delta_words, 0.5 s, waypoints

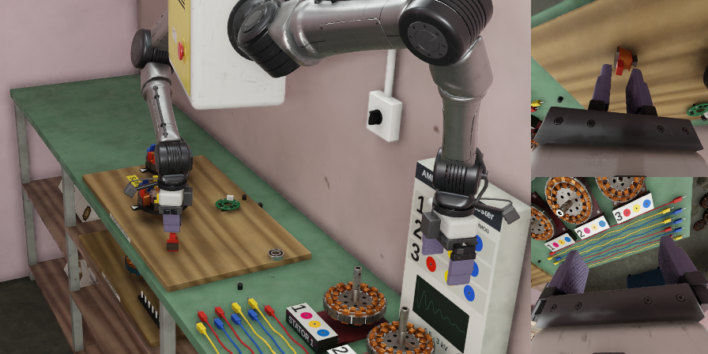R 337 758 1324, 0 100 0, 24 0 -97, 94. L -188 1000 1888, 0 100 0, 1 0 100, 22. Base. Camera 1893, 1 42 91, 100 -4 0

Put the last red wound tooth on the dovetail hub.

R right 0 L left 1 down 28 tipaway 0 B500500500
